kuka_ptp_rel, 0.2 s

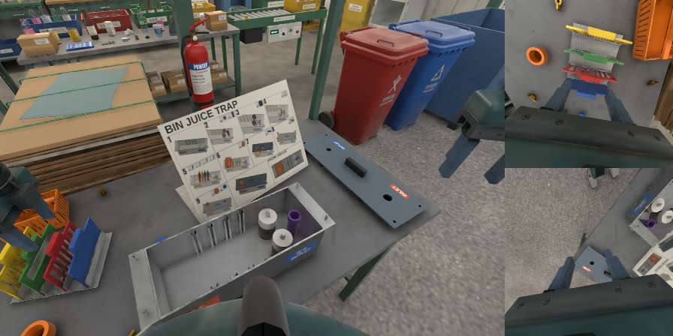R joints 102 72 -83 115 -79 105 -125, 381 -329 317, 0 0 -100, 17 99 0, 56. L joints 77 90 -86 113 -94 82 -55, 348 440 160, -1 1 -100, 98 21 -1, 64. Torso joints 490. Base. Camera 111 3 572, 72 2 -69, 3 -100 0

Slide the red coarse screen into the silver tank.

R: PTP_REL {A1 0.00, A2 0.06, A3 0.00, A4 0.03, A5 0.00, A6 -0.01, A7 -0.04}
L: PTP_REL {A1 -2.87, A2 -0.67, A3 -1.87, A4 -1.47, A5 -1.53, A6 -5.09, A7 0.01}
